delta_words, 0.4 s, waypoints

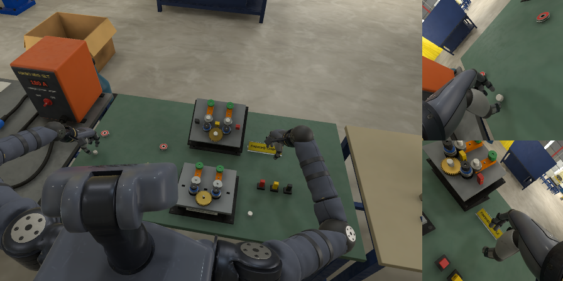R 282 805 681, 0 100 0, -20 0 98, 48, tips 15 15 124, 24 78 126, 6 78 125, -10 40 65, -21 39 59. L -486 901 752, 0 100 0, -41 0 -91, 17, tips 15 -24 124, 15 -69 125, 6 -43 74, -10 -40 66, -21 -39 59. Base. Camera 938, 3 74 67, 100 -4 0

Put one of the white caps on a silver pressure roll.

R right 0 open 1t500499500i499500499r500500500l500500500 L right 1 down 21 away 1 tipaway 0 open 1t500500500i500500500m500500500r500500500l500500500 B500500500
